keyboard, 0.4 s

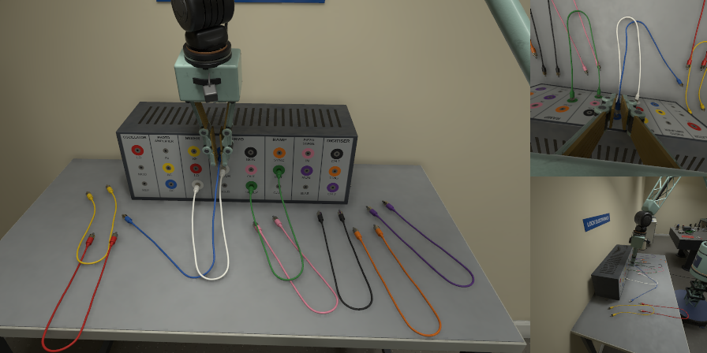R -106 444 768, 1 99 15, -100 0 3, 11. Base. Camera 619, 0 55 84, 100 0 0

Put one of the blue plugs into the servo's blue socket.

> d1 w12 i1 x11
